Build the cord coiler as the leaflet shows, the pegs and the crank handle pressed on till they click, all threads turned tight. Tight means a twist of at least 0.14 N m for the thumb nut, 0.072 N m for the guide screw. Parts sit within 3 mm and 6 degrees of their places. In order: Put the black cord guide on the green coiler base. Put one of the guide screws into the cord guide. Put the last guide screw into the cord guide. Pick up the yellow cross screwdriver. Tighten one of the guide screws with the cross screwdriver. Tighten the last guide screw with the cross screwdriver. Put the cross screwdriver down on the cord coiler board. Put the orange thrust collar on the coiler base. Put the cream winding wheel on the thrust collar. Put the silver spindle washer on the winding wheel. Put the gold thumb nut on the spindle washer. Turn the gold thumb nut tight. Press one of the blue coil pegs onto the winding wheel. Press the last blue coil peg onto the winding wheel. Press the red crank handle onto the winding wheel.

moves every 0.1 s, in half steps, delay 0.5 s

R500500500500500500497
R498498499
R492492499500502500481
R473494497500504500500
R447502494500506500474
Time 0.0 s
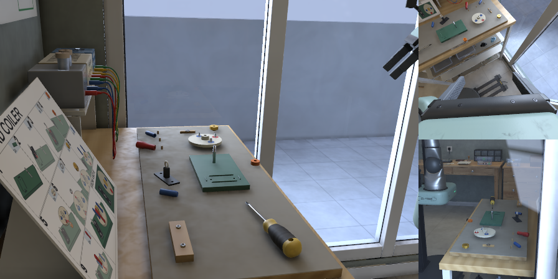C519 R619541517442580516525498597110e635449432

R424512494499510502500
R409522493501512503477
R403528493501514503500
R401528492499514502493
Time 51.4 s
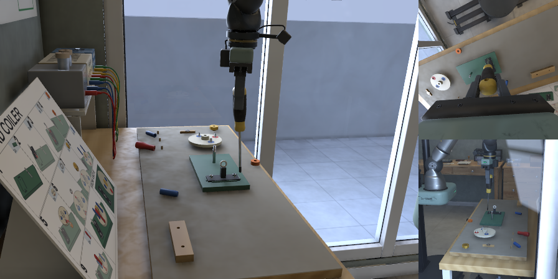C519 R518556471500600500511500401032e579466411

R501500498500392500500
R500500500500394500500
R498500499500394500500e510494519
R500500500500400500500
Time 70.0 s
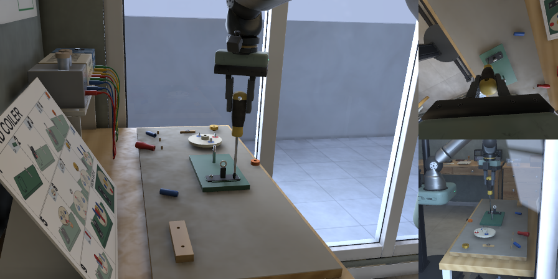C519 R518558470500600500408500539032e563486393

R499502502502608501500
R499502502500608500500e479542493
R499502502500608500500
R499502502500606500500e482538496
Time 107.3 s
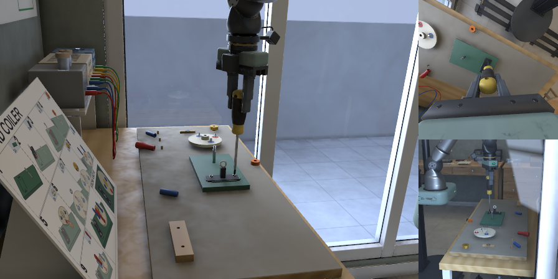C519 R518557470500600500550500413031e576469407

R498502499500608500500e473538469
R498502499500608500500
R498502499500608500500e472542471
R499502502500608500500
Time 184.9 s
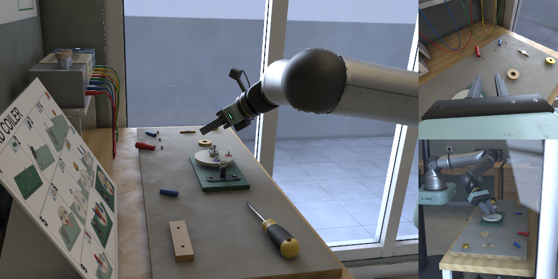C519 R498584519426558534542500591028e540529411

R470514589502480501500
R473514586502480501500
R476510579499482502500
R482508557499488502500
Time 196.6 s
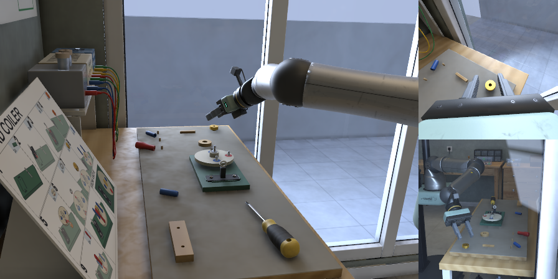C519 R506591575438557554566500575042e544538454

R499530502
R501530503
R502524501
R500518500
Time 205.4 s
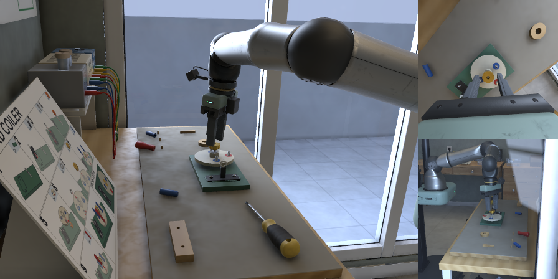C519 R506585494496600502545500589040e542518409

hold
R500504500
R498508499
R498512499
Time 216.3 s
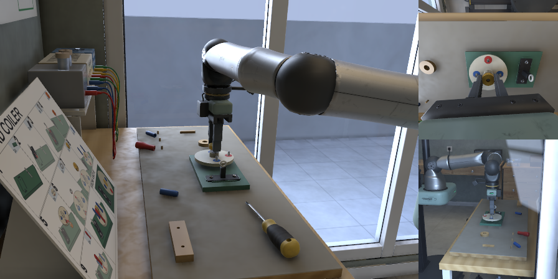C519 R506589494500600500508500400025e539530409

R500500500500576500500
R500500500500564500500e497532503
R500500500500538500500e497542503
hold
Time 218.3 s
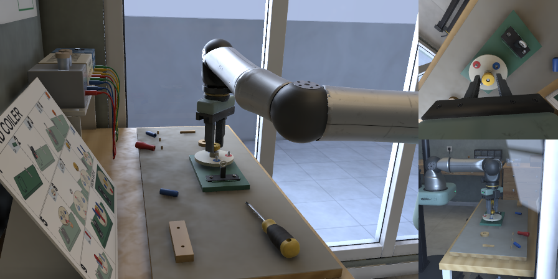C519 R506589494500600500465500406036e539541410

R500500500500398500500
R500500500500400500500e503500499
R500500500502398501500
R500498500502398501500e499502497
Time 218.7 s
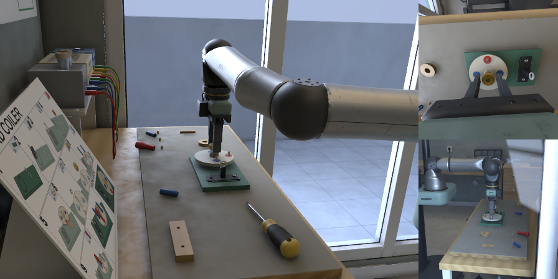C519 R506589494500600500541500409036e538541410

R500496500500400500500
R500504500500400500500e499500502
R500502500500398500500
R500498500500398500500e500496500
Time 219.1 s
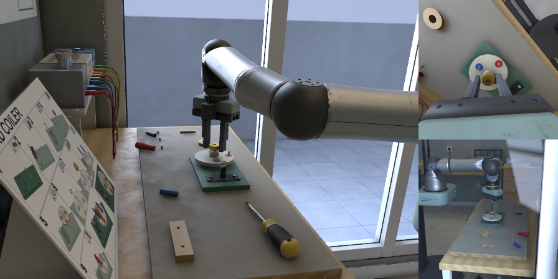C519 R506590494500600500594500465036e539540410

R500498500500400500500
R500502500500400500500e500500500
R500500500500398500500
R500500500500398500500e500500500
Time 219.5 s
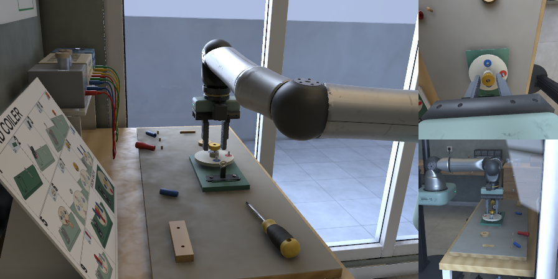C519 R506590494500600500591500542036e539540410

R500500500500400500500
R500500500500400500500e500498500
R500500500500398500500
R500500500500398500500e500498500
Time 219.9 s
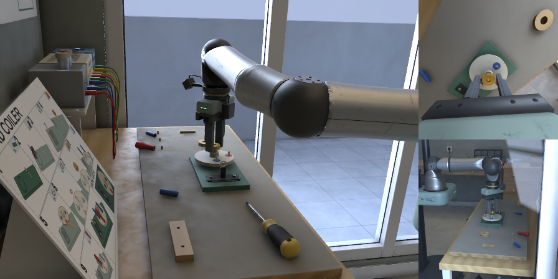C519 R506589494500600500535500594036e539539410

R500500500500400500500
R500500500500400500500e500498500
R500500500500422500500
R500500500500464500500
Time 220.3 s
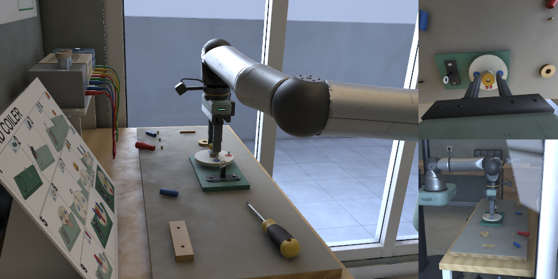C519 R506589494500600500458500591036e539539409

hold
hold
R500500500500500500464
hold
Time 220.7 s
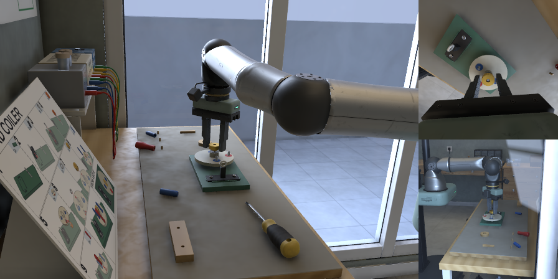C519 R506590494500600501409500542036e539538409

hold
hold
R499500502500508500500
R500500500500544500500
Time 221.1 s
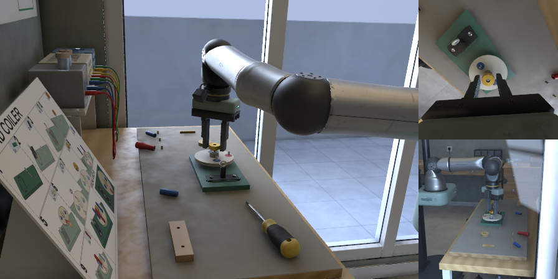C519 R506589494500600500408500538025e539538409

R500500500500582500500e499504504
R500500500500598500500
R500500500500602500500e499504504
R500500500500602500500
R500500500500602500500e499504504
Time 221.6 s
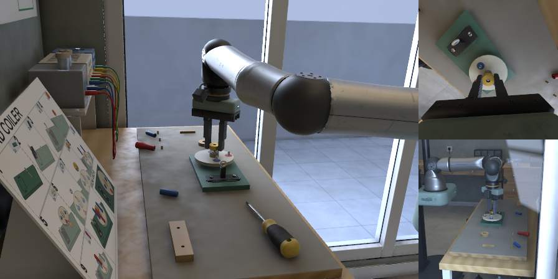C519 R506589494500600500411500545025e539538409

R500500500500602500500
R500500500500602500500e499506502
R500500500500600500500
R500500500500600500500e499504502
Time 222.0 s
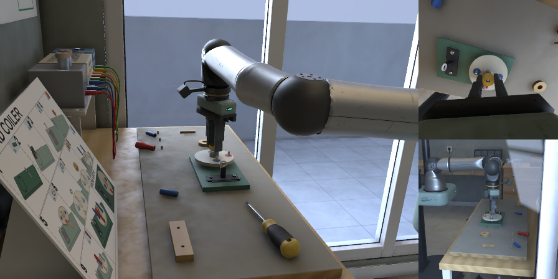C519 R506589494500600500465500594025e539539409

R500500500499602502500
R501500498500602500500e499502502
R501500498500602500500
R501500498500602500500e499504502
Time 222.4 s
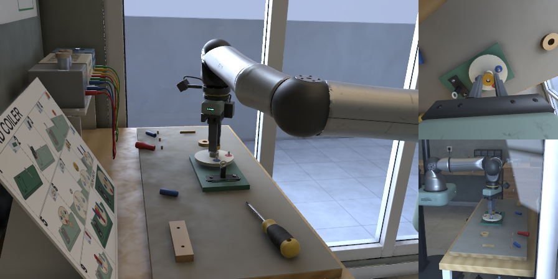C519 R506590494500600500542500591025e539540410

R500500500500602500500
R500500500500600500500e499502502
R498500499500600500500
R498500499500602500500e500502500
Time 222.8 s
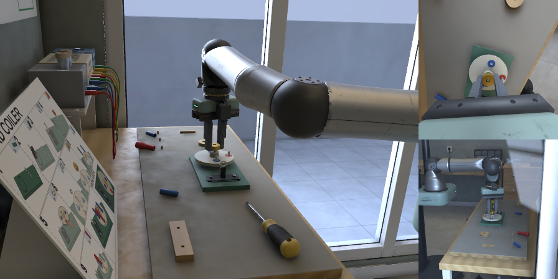C519 R506590494500600500594500534025e539540410

R498500499500602500500
R498500499500602500500e499506497
R498500499500602500500
R498500499500600500500e501502498
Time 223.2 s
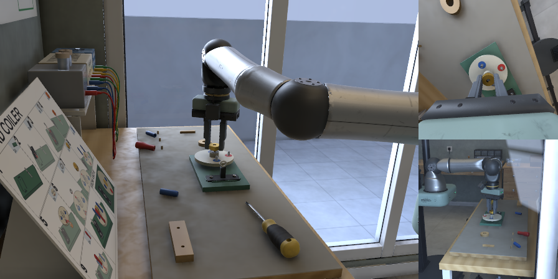C519 R506590494500600500591500458025e539540410

R498500499500600500500
R498500499500602500500e500504500
R498500499500602500500
R498500499500602500500e499500502
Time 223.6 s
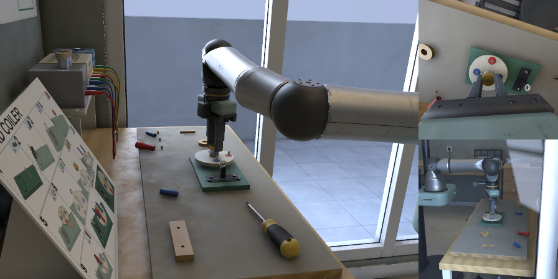C519 R506590494500600500533500406025e538541410

R497500501500602500500
R499500502500590500500e500512500
R500500500500554500500
hold
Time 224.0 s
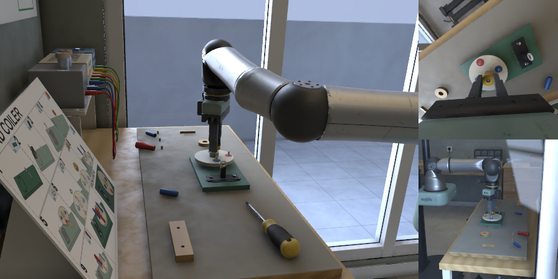C519 R506590494500600500457500410025e539541410

hold
hold
R499500502500500500511
hold
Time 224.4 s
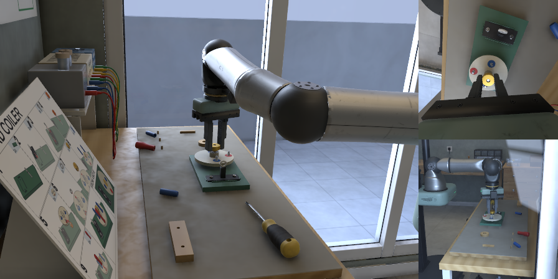C519 R506590494500600500409500459025e538543410

hold
hold
R501500498500476500500e499508502
R500500500500434500500
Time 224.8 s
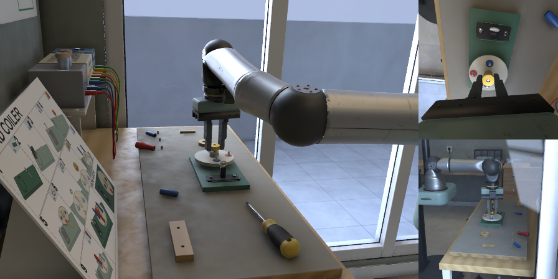C519 R506590494500600500408500462033e538543410

R500498500500408500500e501502498
R500498500500400500500
R500502500500400500500e500502500
R500502500500400500500
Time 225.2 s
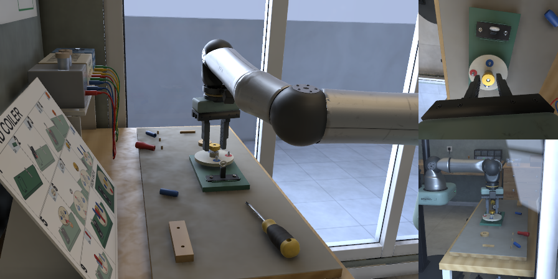C519 R506590494500600500411500455036e538544410

R500500500500398500500e501502498
R501500498500398500500
R500500500500400500500e501506498
R500500500500400500500
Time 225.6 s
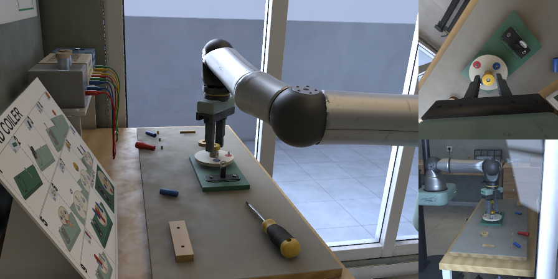C519 R506590494500600500465500406036e538544410

R500500500500398500500
R500500500500398500500e500502500
R500500500500400500500
R500500500500400500500e500504500
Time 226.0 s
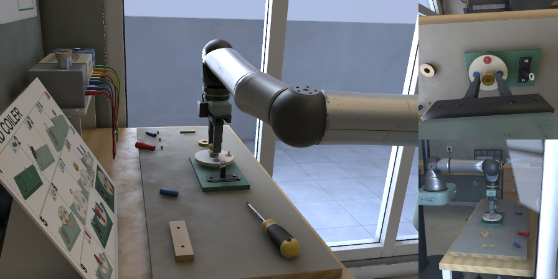C519 R506590494500600500542500409036e538544410

R500500500500398500500
R500500500500398500500e499506497
R500500500499400502500
R500502500500400500500
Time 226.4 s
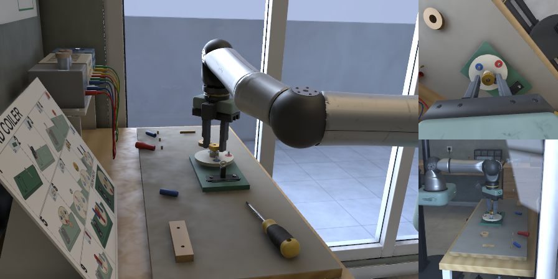C519 R506590494500600499594500465036e538544410

R500500500500398500500e501466496
R500500500500398500500
R500498500500400500500e501492496
R500500500500400500500
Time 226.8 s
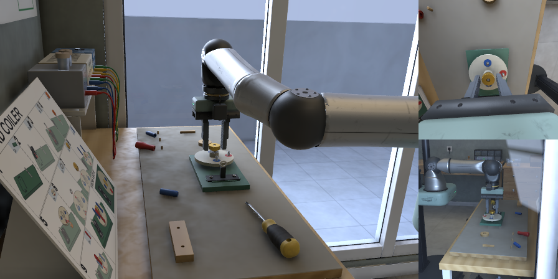C519 R506590494500600499591500542036e538544410

R500500500500398500500e500498500
R500500500500398500500
R500500500500400500500e499498502
R500498500499400502500
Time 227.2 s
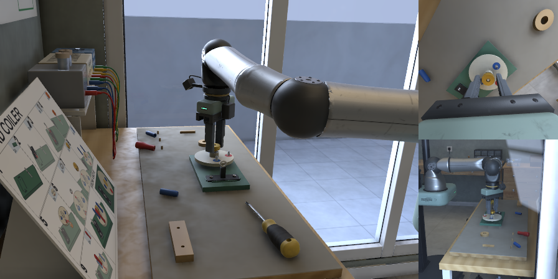C519 R506590494501600500535500594036e539540410

R500500500500398500500e499498502
R500500500500398500500
R500500500500422500500e499500502
R500500500500464500500
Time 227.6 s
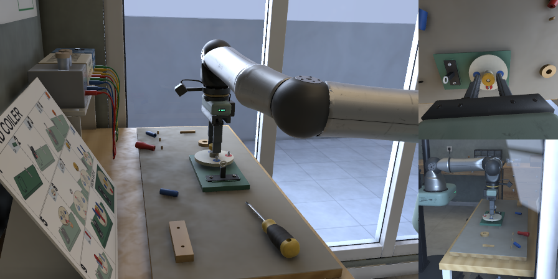C519 R506590494501600500458500591036e539539410

hold
R500500500
hold
R500500500500500500464
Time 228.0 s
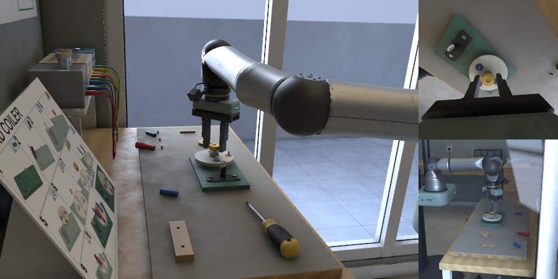C519 R506590494500600500409500541036e539539409

hold
hold
hold
R500500500500526500500
R500500500500570500500e499502504
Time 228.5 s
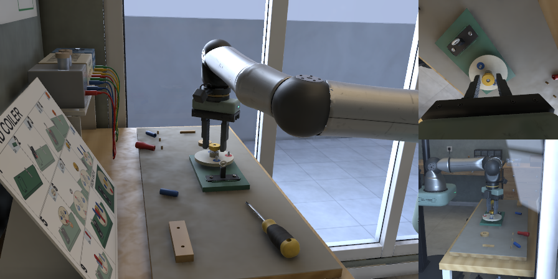C519 R506590494500600500407500538031e539539409

R500500500500598500500
R500500500500606500500e499504502
R500500500500606500500
R500500500500606500500e499504502
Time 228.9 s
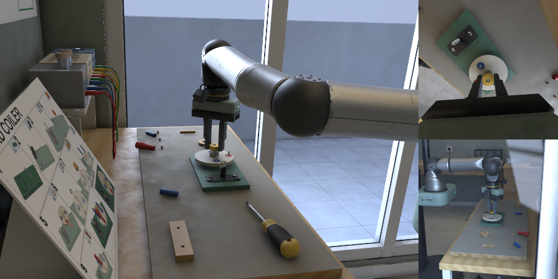C519 R506590494500600500411500545025e539539409

R500500500500606500500
R500500500500606500500e499504502
R500500500500606500500
R500500500500606500500e499504502
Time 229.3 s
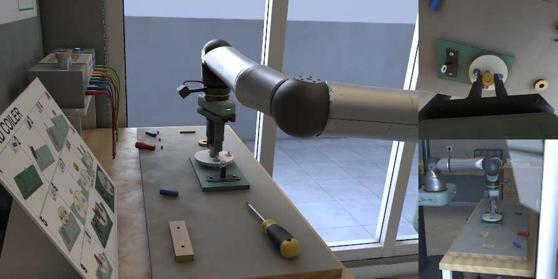C519 R506590494500600500469500595025e539539410

R500500500500606500500
R500500500500608500500e499502502
R500500500500608500500
R500500500500606500500e499504502
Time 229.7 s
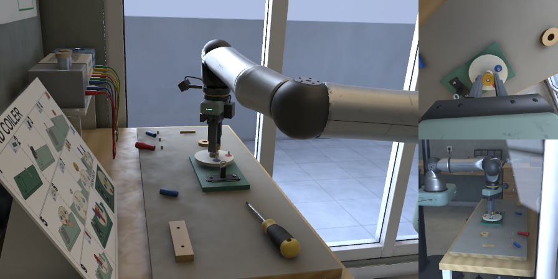C519 R506590494500600500549500587025e539540410

R500500500500606500500
R500500500500606500500e499502502
R500500500500606500500
R500500500500606500500e499502502
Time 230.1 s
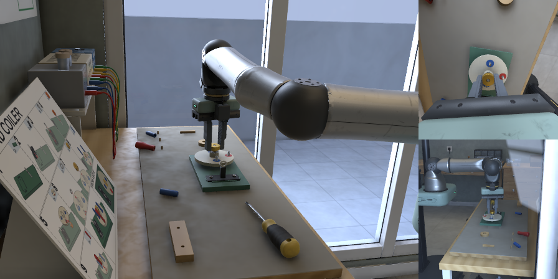C519 R506590494500600500597500523025e539540410

R500500500500608500500
R500500500500608500500e498506499
R500500500500606500500
R500500500500606500500e499500502
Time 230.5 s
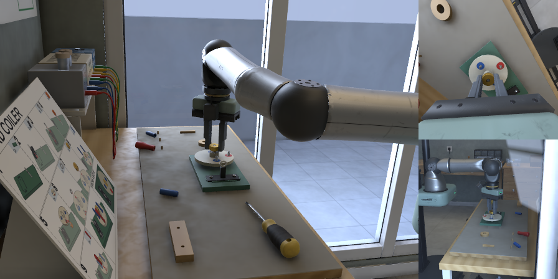C519 R506590494500600500583500444025e539541410

R500500500500606500500
R500500500500606500500e500504500
R500500500500608500500
R500500500500608500500e499502502
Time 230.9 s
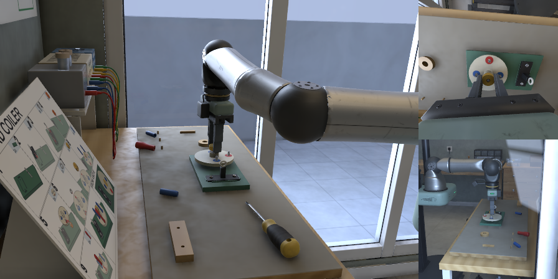C519 R506590494500600500515500401025e538541410

R500500500500582500500
R500500500500538500500
hold
hold
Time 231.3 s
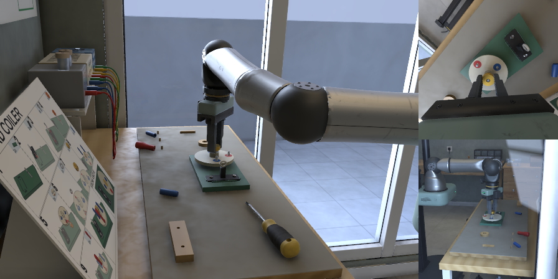C519 R506590494500600500437500422025e539542410

R500500500500500500511
hold
hold
hold
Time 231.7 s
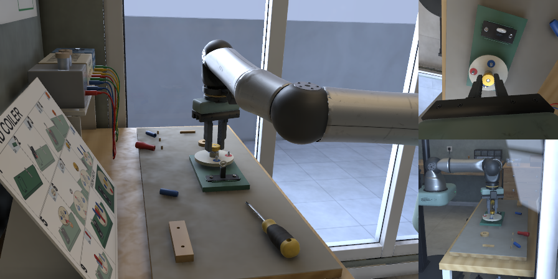C519 R506590494500600500413500451025e539542410

R500500500500492500500
R500500500500456500500e499502502
R500500500500418500500
R500500500500402500500e500502500
R500500500500398500500
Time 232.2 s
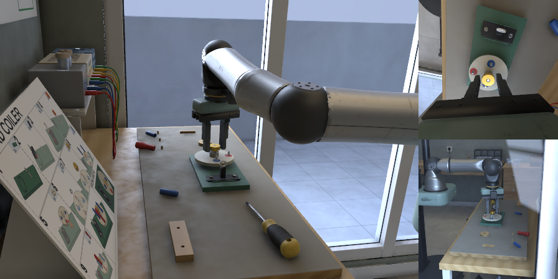C519 R506590494500600500413500451036e539542410

R500500500500398500500
R500500500500400500500e500502500
R500500500500400500500
R500500500500398500500
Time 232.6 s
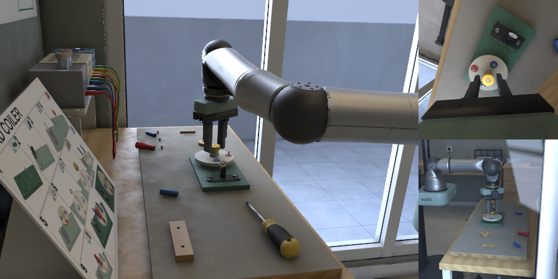C519 R506590494500600500441500419036e539542410

R500500500500398500500e501504498
R500500500500400500500
R500500500500400500500
R500500500500398500500e501502496
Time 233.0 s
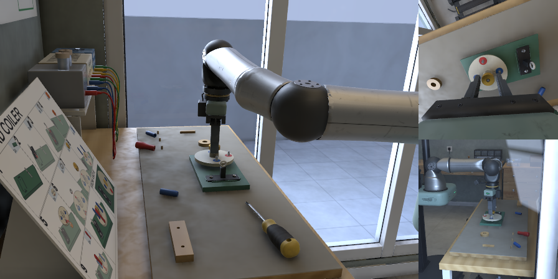C519 R506590494500600500516500401036e538541410

R500500500502398501500
R500500500500400500500
R500498500500400500500e500496500
R499500502500398500500
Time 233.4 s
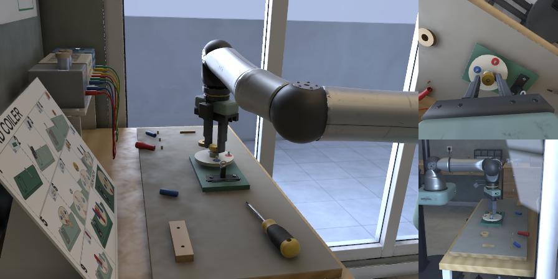C519 R506590494500600499581500441036e538541410

R500500500500398500500e500502500
R500500500500400500500
R500500500500400500500e500498500
R500498500499398502500
